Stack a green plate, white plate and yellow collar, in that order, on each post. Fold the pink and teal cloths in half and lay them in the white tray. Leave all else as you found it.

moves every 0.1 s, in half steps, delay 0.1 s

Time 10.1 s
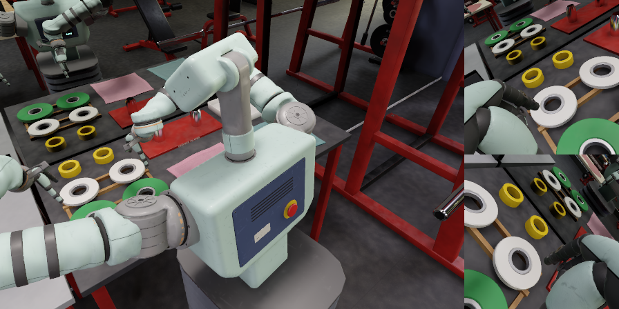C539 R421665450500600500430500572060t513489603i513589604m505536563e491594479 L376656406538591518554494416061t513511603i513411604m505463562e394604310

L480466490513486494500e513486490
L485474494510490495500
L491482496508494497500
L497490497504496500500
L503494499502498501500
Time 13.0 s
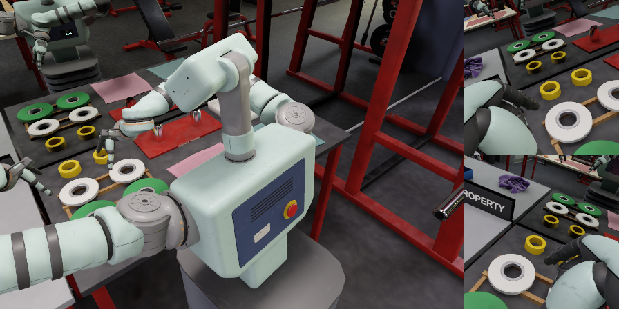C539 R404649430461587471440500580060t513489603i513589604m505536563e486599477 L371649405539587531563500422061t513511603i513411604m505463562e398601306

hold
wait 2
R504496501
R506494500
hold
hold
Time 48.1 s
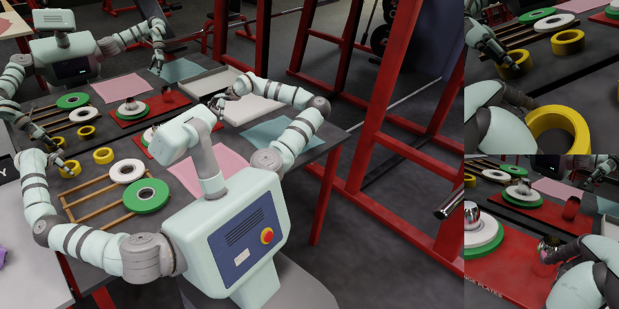C539 R478679537461587470439500579060t513490603i513589604m505537563e576650497 L339703482539587531561500421059t512509604i513413604m505463562e373680388

Lt500494500i500501500
Lt500494500
Lt500497500
Lt500496501i500509502
L501496498t500490502i500516503m500500498
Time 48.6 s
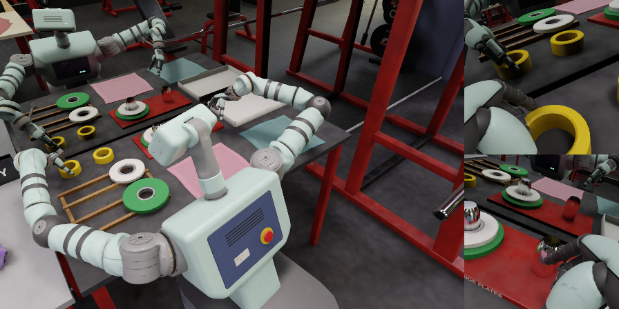C539 R478678537461587470439500579060t513490603i513589604m505537563e576650497 L339703482539587531561500421050t513502604i513415605m505463562e373680388

L504490500t501484502i501520502m500500497
L510482502t501482501i501517501
L525466512499500502500m500500497
L546452526t501481501i500515501
L565450538t500483501m500500497
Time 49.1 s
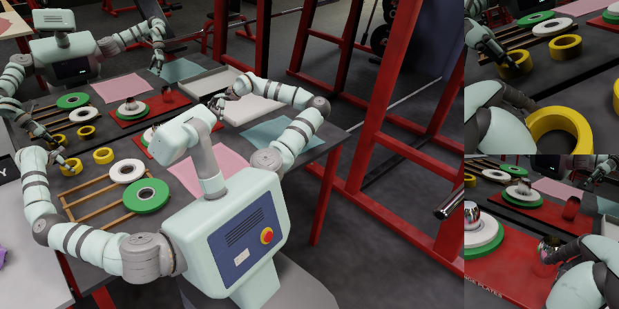C539 R478679537461587470439500579060t513490603i513589604m505537563e576650497 L341699484539587531561501421048t513502605i513420606m505463558e373679388

L581454546
L587460551
L591468553t501483501m500500498
L591470553
L590470554
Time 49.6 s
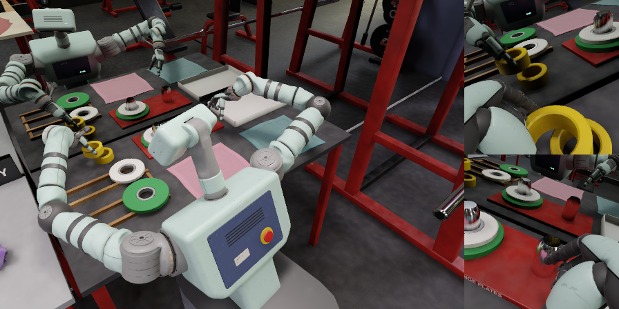C539 R478679537461587470439500579060t513490603i513589604m505537563e576650497 L363689497539587530561500421048t512502605i512419606m505463555e376674396

L590470554m500499498e533476554
L591470553501500498500e537474555
L589470552e544476558
L589472552
L591474553
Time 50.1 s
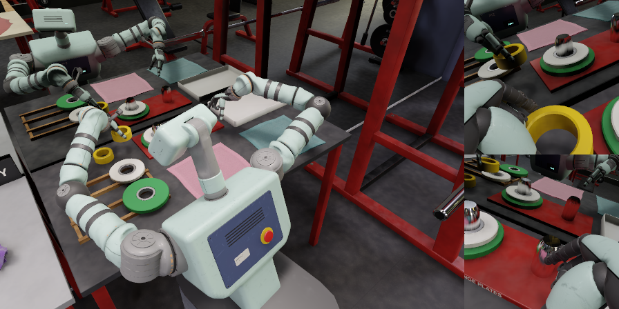C539 R479679537461587470439500579060t513490603i513589604m505537563e576650497 L388681513539587530561500421049t512502605i512419606m505462553e385667410

L591478553
L587484551
L581490546
L560492532
L540494520
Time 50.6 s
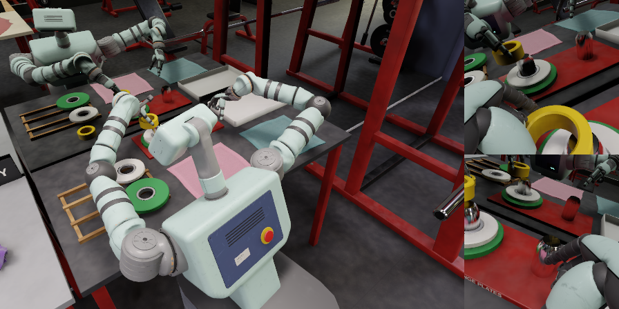C539 R479679537461587470439500579060t513490603i513589604m505537563e575650497 L413677528539587530561500421049t512502605i512419606m505462553e403661425

L519496507
hold
hold
hold
hold
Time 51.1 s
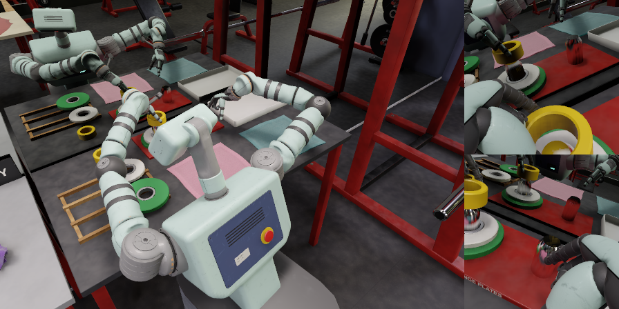C539 R478679537461587470439500579060t513490603i513589604m505537563e575649497 L418677532539587530561500421049t512502605i512419606m505462553e408660428

hold
L500494494
hold
L500496494
hold
hold
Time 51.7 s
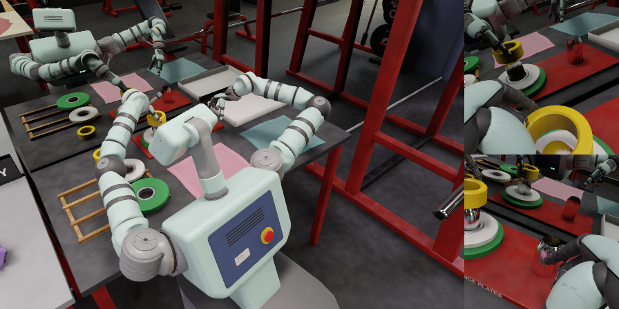C539 R479679537461587470439500579060t513490603i513589604m505537563e575649497 L418677531539587530561500421049t512502605i512419606m505462553e407660427

L498502495
L498510495
L498520495
L498530495
L500536496
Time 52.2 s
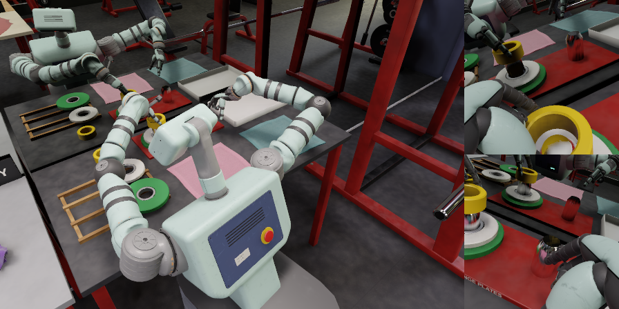C539 R479679537461587470439500579060t513490603i513589604m505537563e575649497 L417681531539587530561500421049t512502605i512419606m505462553e406662427

L500540496
L501538496
L500532496
L500518496
L500506496
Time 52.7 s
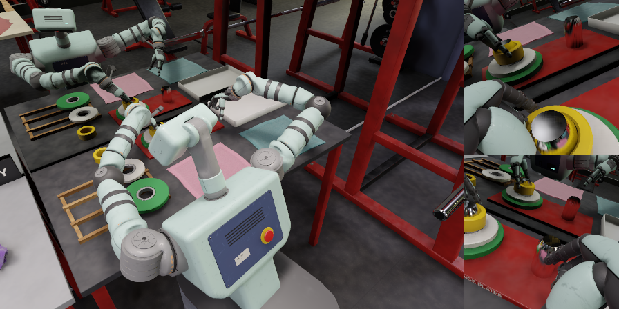C539 R478679537461587470439500579060t513490603i513589604m505537563e575650497 L417692531539587530561500421049t513502605i512419606m505462553e404669426

L501500496
hold
hold
hold
L500498496500502500500t500491501i500508501
Lt499500500i499500500
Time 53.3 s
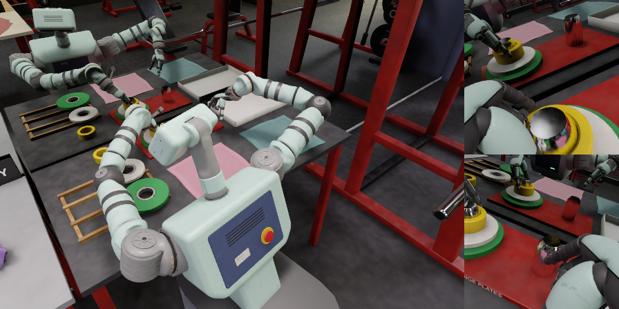C539 R479679537461587470439500579060t513490603i513589604m505537563e575649497 L417692531539587530561500421049t513502605i512419606m505462553e404670426

R499496497498502499500 Lt500501500i500499500
R499494497 L501496496t500502500i500499500
R501484498500500500500 L501486496t500502500i500499500e504488501
R500474496 L500470494t500502500i500498500
R496468488502498501500 L497454486t500505499i501495499m500501504
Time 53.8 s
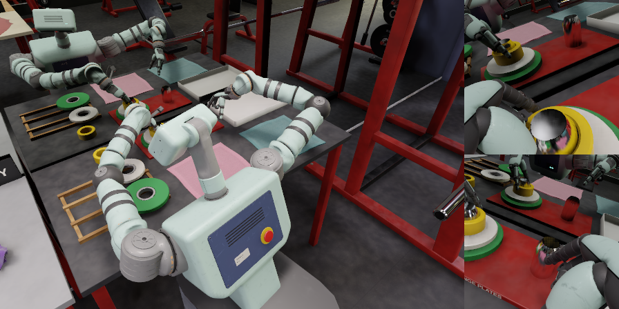C539 R478677538461587469440501580060t513490603i513589604m505537563e575650497 L417691531540587530560500420053t513505605i512416605m505462553e404668426

R486468480 L495444474m500502506
R470484462 L487454452500498500500m500502506
R455500444 L476470430t500502499m500500505
R443510431500502500500 L469488413i500499500m500500504
R437516424 L469500404
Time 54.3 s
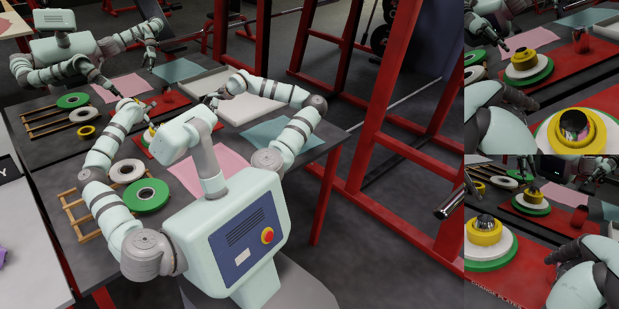C539 R471674528461587470439500579060t513490603i513589604m505537563e573649499 L413680520539587531561501421059t513510603i513412604m505464560e395664419

R437518420 L468508400
R439518420499500502500e446490528 L468512400498502499500
R438518422499502502500 L467512402
R436516422 L466512401
R437518420 L466512401
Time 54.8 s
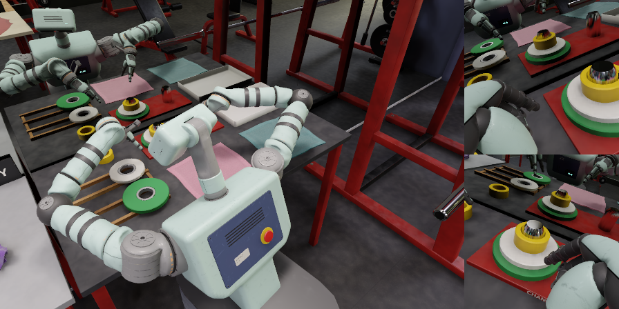C539 R452679507460587471441500580060t513490603i513589604m505537563e561647506 L404683493539587531561501421060t513511603i513412604m505464562e376668396

R436518422500502500500 L467512402
R438518422 L467510402
R438518422e395490515 L468512400
R438518422 L468512400
R438516422499502502500 L467512402
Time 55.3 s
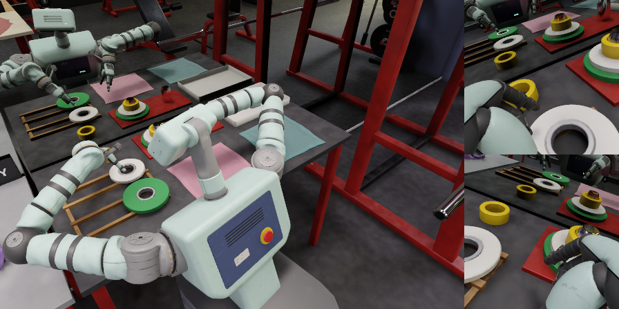C539 R434685486460587471441500581060t513490603i513589604m505537563e536645513 L394687466539587531561501421060t513511603i513412604m505464562e368669368

R442516428 L469512409
R448516435 L472510418
R461510451 L481506439
R477504470 L489502461
R492502486 L496498481
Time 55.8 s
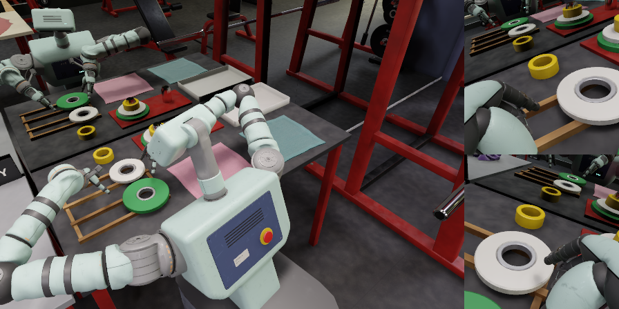C539 R420690469459587471442500582060t513490603i513589604m505537563e509644511 L386691445539587531561500421060t513511603i513412604m505464562e371666342

hold
R504498501500500500500
hold
L503498499
R503496499
L504498501
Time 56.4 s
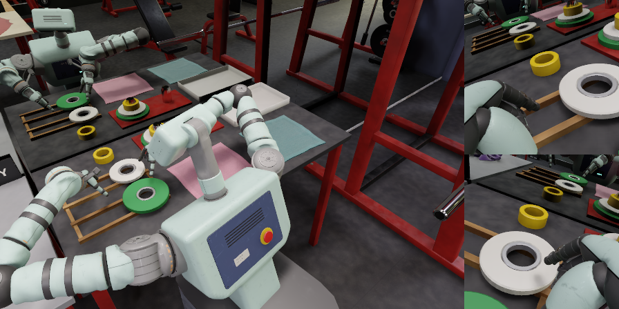C539 R419690468459587471442500582060t513490603i513589604m505537563e506644510 L386691444540587530561500420060t513511603i513412604m505464562e372665339

hold
L504498501
hold
hold
hold
B494497501
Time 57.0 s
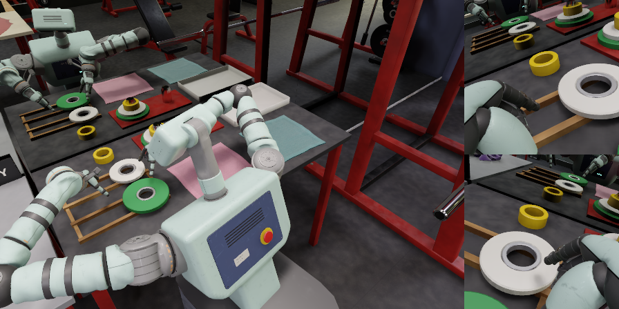C539 R419690468459587471442500582060t513490603i513589604m505537563e506644510 L386691444540587530561500420060t513511603i513412604m505464562e372665339

B482492504
B468486506
B460482507
B460482507
B468486506
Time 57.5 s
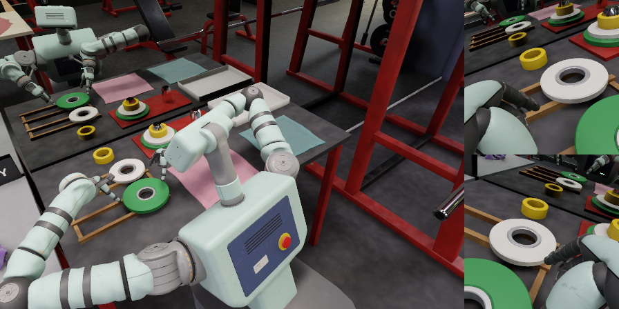C539 R433690460459587471441500580060t513490603i513589604m505537563e517643505 L401690435539587531562500422060t513511603i513412604m505464562e385665332

B483492504
hold
hold
hold
hold
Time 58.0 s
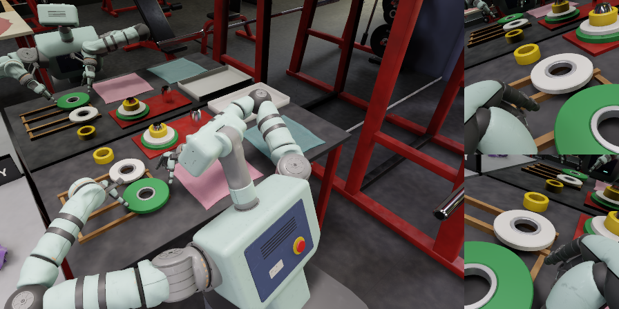C539 R437691458461587470440501580060t513490603i513589604m505537563e524644502 L405692433539587531563499422060t513511603i513412604m505464562e394666327

hold
hold
hold
hold
hold
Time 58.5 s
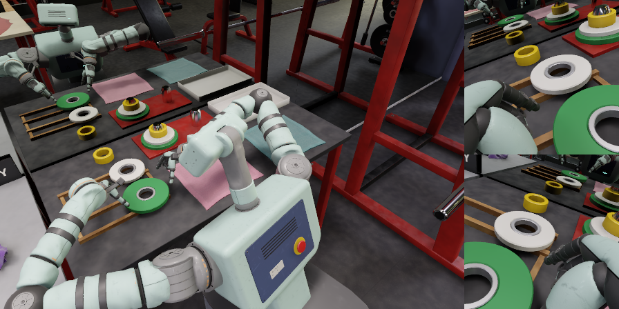C539 R438690457460587470440500580060t513490603i513589604m505537563e524644502 L406691432539587531563500422060t513511603i513412604m505464562e394665327

hold
hold
R506512500t500502501i500497501 L504510500t500497501i500501500
R507530503 L506526502
R504544501500502500500 L507538503
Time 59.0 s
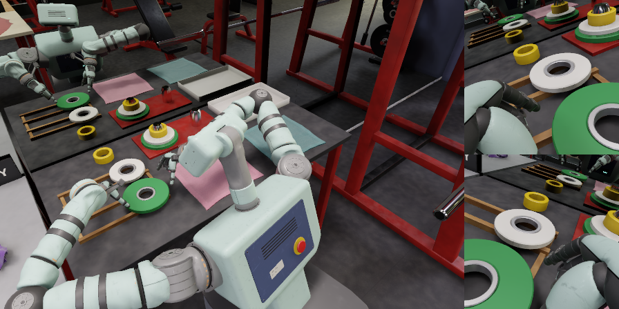C539 R439693457460587470440500580059t513490604i513588604m505537563e524644502 L406693432539587531563500422057t513509603i513414605m505464562e394665327

R501550498 L507546503
R498538495 L509538504
R495520492 L510520506
R495506492 L512506507
R496500494 L511500504
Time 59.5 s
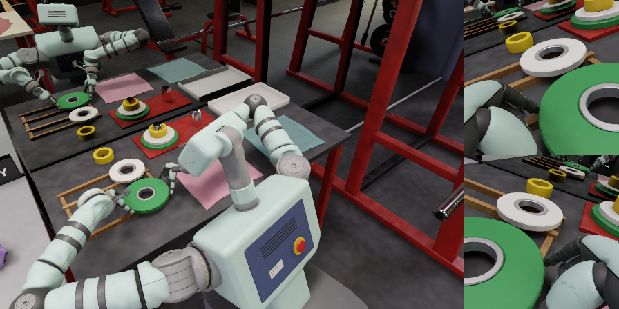C539 R437703456460587470441500580057t513492604i513586605m505537563e520650503 L408703434539587531563500422055t513508604i513417606m505464562e394670328

R499498497 L507498503
Li501497499
hold
L506498502500502500500i501496499
Li502496499
Rt501501500
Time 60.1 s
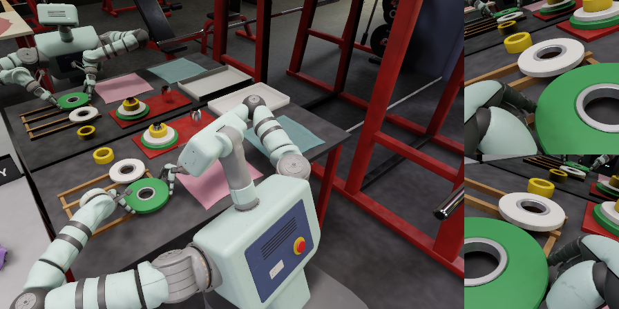C539 R437703456460587470441500581057t512492604i512587605m505537563e519650502 L409703434539587531563500422057t512508604i512414605m505464562e393671329

Rt501502501i501498501 Lt501495502i502502501
R501498498t500504501 Lt501490503i500510503m500500499
R499498497t500502500i500496501 L507496503t501485503i500515504m500500497
R496498494t501506502i501490503m500500498 L510496506t502483502i500516503
R494498493t501512503i501485503m500500497 L512498507t503490502i501510503m500500497
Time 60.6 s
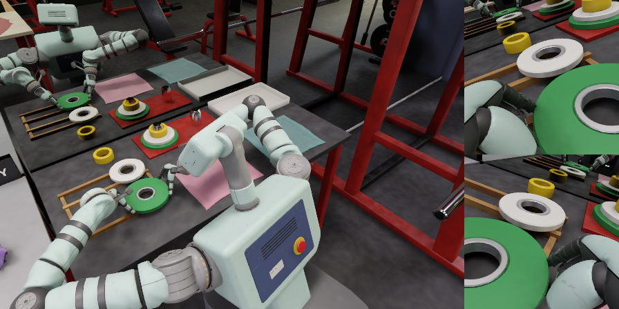C539 R436703456460587471441500581056t511492604i511586605m505537563e519650502 L409703434539587531563500422054t510506604i511414605m505464560e393671329

R493498491t503514503i502484503 L514498508t506492502i503507502m500500497
R493498491t505514503m500500497 L514496508
R493492491 L514492508i504508503m500499499
R494484493t505514503m500500497 L513484510t506491502i504508503
R497468503 L516468519
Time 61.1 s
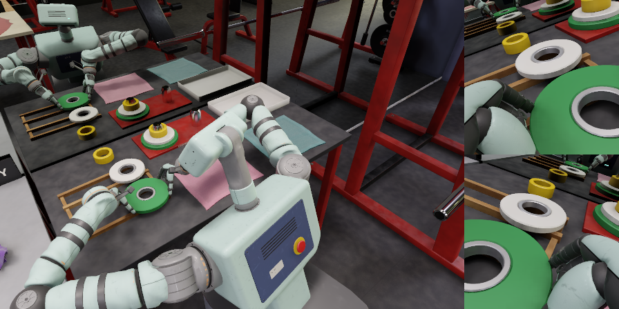C539 R435702455460587471442501581055t507493604i509585604m505537558e517650501 L410702435538587531563500422056t506507604i509413604m505463557e393671330

R502454518 L519454533
R509452544m500500498 L525452557
R513456567 L529456580
R512462584 L531462596
R512466591m500500498 L531466602
